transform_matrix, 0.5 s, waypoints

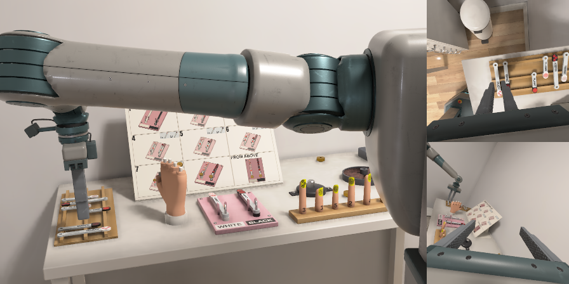R 546 -79 342, 35 94 -7, 87 -29 40, 128. L 279 725 67, 0 -1 -100, 94 34 0, 20. Camera -738 311 498, 96 11 -26, 10 -99 -4
right matrix: -0.350 0.870 0.346 0.546 0.201 -0.292 0.935 -0.079 0.915 0.397 -0.073 0.342; gripper: 0.128
left matrix: -0.336 0.942 -0.001 0.279 0.942 0.336 -0.011 0.725 -0.010 -0.004 -1.000 0.067; gripper: 0.020

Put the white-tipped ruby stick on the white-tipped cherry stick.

right matrix: -0.351 0.870 0.347 0.546 0.199 -0.293 0.935 -0.079 0.915 0.397 -0.071 0.342
left matrix: -0.327 0.945 0.002 0.278 0.945 0.327 -0.005 0.727 -0.005 0.000 -1.000 0.028
